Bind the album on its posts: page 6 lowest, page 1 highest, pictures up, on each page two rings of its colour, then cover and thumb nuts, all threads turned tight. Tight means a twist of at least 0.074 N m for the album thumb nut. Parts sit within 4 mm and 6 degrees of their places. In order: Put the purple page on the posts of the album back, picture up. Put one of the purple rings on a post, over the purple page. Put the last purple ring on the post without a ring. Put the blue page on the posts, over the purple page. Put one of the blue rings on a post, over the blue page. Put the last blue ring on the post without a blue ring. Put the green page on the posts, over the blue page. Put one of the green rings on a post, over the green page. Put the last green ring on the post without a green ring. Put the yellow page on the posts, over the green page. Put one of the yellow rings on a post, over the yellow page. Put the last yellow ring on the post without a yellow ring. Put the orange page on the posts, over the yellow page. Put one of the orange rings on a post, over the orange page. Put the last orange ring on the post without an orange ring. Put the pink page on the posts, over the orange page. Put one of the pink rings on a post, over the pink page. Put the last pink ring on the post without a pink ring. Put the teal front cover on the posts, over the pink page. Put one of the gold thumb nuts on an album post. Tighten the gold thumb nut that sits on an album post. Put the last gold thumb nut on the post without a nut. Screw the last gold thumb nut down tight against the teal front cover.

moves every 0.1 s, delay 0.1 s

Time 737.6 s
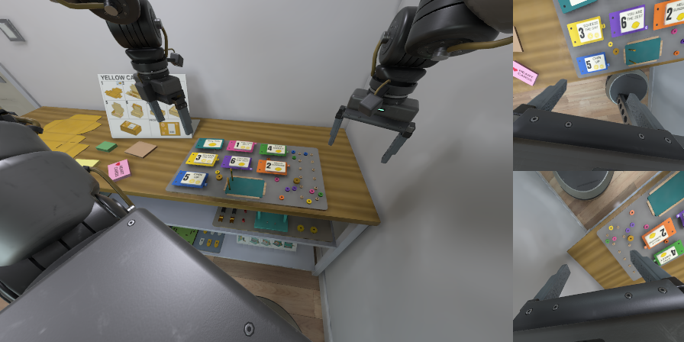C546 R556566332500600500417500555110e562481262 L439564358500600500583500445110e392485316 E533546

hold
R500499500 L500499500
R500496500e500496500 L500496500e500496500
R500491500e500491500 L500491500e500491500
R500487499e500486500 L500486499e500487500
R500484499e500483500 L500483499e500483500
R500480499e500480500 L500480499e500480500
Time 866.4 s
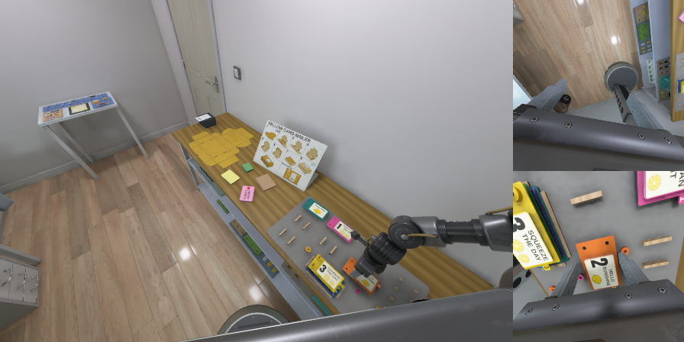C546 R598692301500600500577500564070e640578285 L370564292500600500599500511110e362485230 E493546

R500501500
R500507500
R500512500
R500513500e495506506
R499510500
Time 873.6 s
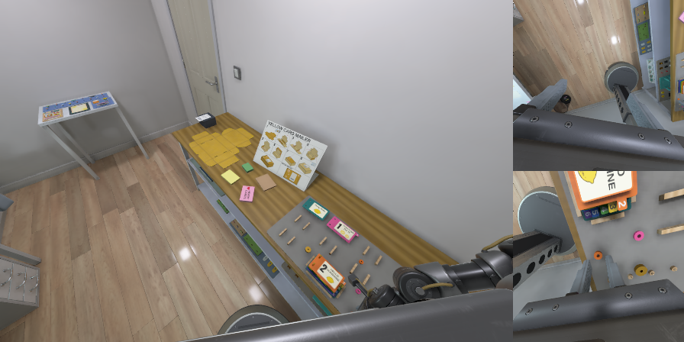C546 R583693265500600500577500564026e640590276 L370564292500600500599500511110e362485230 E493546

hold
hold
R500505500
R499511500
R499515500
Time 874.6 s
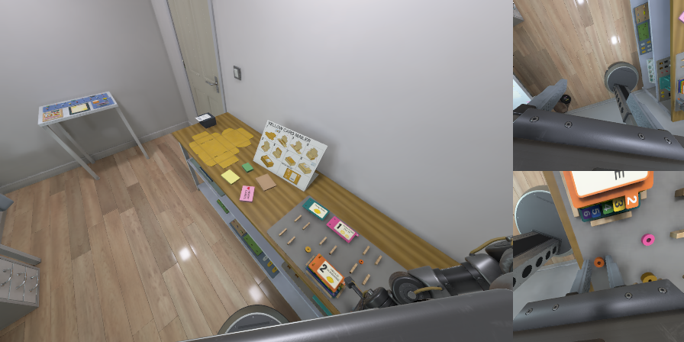C546 R582701265500600500577500564026e637594277 L370564292500600500599500511110e362485230 E493546

hold
R500499500500500500485
hold
hold
hold
hold
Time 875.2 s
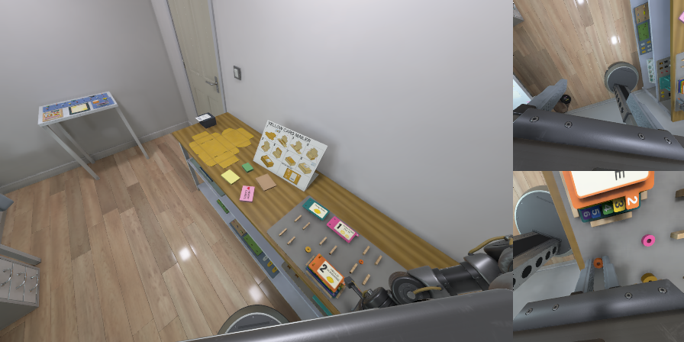C546 R582701265500600500577500564016e637594277 L370564292500600500599500511110e362485230 E493546

hold
R500500500500500500494
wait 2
R499491501
R498481503
R492473511
R484470519
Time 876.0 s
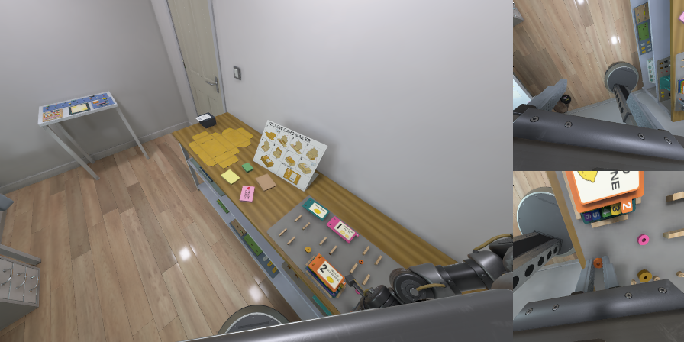C546 R581695267500600500577500564016e638591279 L370564292500600500599500511110e362485230 E493546

R477472528
R474476535
R472481539
R472484540e461497551
R470486540e461494548
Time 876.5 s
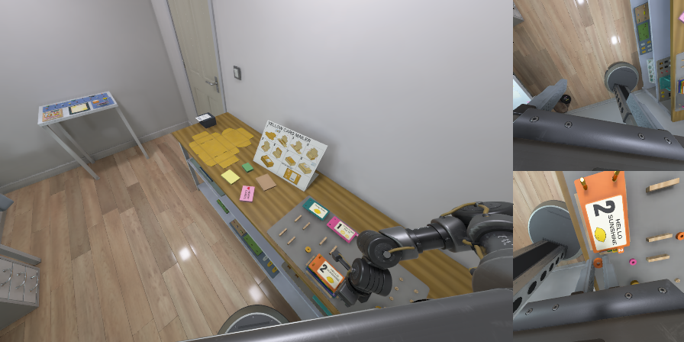C546 R568682284500600500577500564016e625591301 L370564292500600500599500511110e362485230 E493546

R470488539e464492540
R471493537e468493532
R474498533
R482505523
R490509514
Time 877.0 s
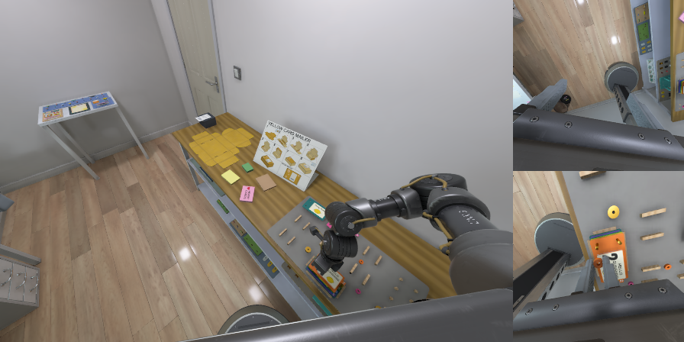C546 R554680302500600500577500564016e610588316 L371565292500600500599500511110e362485230 E493546

R496508505
hold
hold
hold
R500500500
